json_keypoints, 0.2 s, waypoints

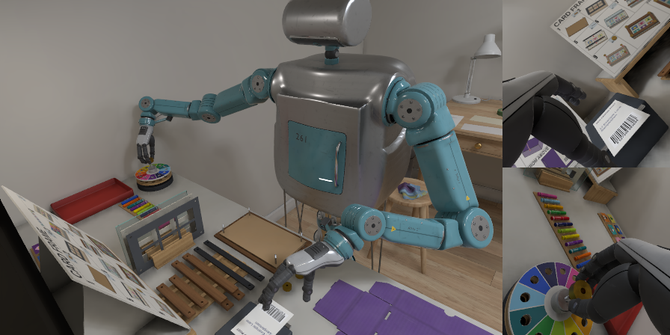R 320 -692 936, 0 0 -100, 86 51 0, 23, tips 15 28 124, 24 65 125, 6 65 125. L 496 198 948, 46 -12 -88, -85 23 -48, 96, tips 15 12 123, 21 -106 124, 4 -106 125. Base. Camera 849 511 1496, -60 -66 -46, -71 70 -8
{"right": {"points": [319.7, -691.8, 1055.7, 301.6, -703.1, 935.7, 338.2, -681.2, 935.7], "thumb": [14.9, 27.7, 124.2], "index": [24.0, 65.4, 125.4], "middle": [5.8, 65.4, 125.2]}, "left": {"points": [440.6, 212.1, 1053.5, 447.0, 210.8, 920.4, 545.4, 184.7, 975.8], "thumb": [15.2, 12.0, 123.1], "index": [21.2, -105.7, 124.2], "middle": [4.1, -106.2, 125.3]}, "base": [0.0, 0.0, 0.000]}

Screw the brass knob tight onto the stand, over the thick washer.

{"right": {"points": [319.9, -691.4, 1056.0, 307.7, -699.2, 936.0, 331.8, -684.7, 935.9], "thumb": [18.0, 53.5, 115.1], "index": [21.9, 51.8, 121.2], "middle": [6.1, 53.2, 120.3]}, "left": {"points": [440.6, 212.1, 1053.1, 446.9, 210.8, 920.0, 545.4, 184.7, 975.4]}, "base": [-0.2, -0.1, 0.000]}
